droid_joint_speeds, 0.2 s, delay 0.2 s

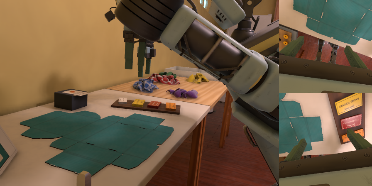R joints 151 50 -102 96 108 -97 46, 529 -288 977, 0 0 -100, 0 -100 0, 110. L joints 154 31 -88 102 -60 102 -106, 446 121 1060, 0 0 -100, 0 -100 0, 110. Torso joints 303. Base. Camera 213 861 1135, 27 -94 -21, -96 -29 6

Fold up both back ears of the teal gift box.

[0.00, 0.01, 0.00, 0.01, 0.00, 0.00, -0.01, 0.00, 0.00, -0.01, 0.00, 0.00, 0.00, 0.00, 0.01, 0.00, 0.000, 0.004, 0.014, -0.01]
